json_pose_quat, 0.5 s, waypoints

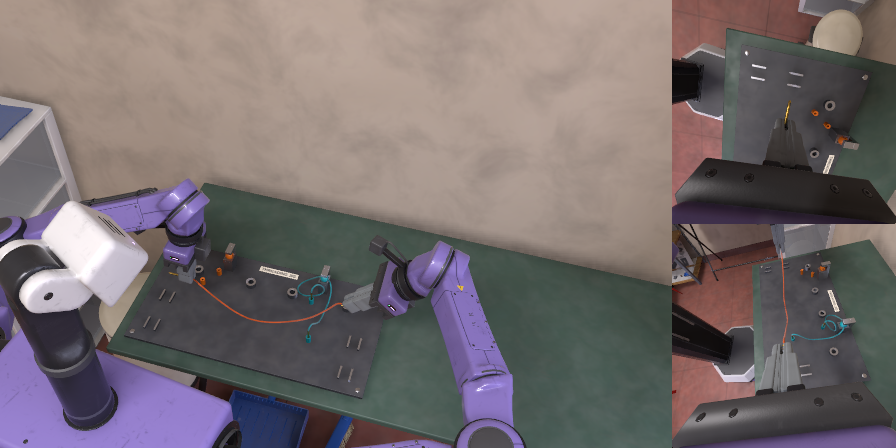R 479 -215 186, -9 69 -71, 99 12 -1, 2. L 460 133 117, -2 9 -100, 99 12 -1, 2. Base. Camera -242 -426 1196, 65 23 -73, 37 -93 4
{"right": {"position": [0.479, -0.215, 0.186], "rotation": [0.286, -0.614, -0.693, -0.248], "gripper": 0.002}, "left": {"position": [0.460, 0.133, 0.117], "rotation": [0.036, -0.662, -0.748, -0.027], "gripper": 0.002}, "base": [0.000, 0.000, 0.000]}

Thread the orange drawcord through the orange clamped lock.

{"right": {"position": [0.541, -0.171, 0.315], "rotation": [0.286, -0.613, -0.693, -0.250], "gripper": 0.000}, "left": {"position": [0.576, 0.065, 0.096], "rotation": [0.031, -0.662, -0.748, -0.029], "gripper": 0.000}}
